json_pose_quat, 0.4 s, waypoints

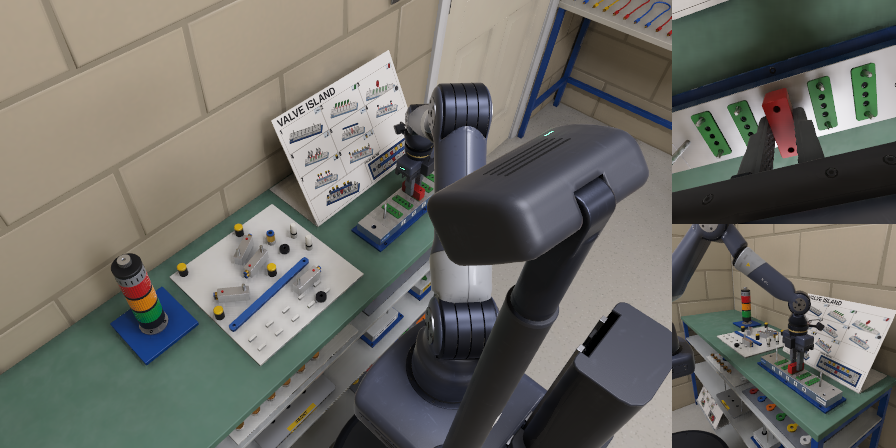R 439 -353 864, -1 -1 -100, 2 -100 1, 21. Base. Camera -132 506 1904, 46 -46 -76, -71 -71 0
{"arm": {"position": [0.439, -0.353, 0.864], "rotation": [0.005, 1.000, 0.010, -0.004], "gripper": 0.021}, "base": [0.000, 0.000, 0.000]}

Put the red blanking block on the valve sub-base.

{"arm": {"position": [0.438, -0.352, 0.863], "rotation": [0.001, 1.000, 0.010, -0.001], "gripper": 0.036}}
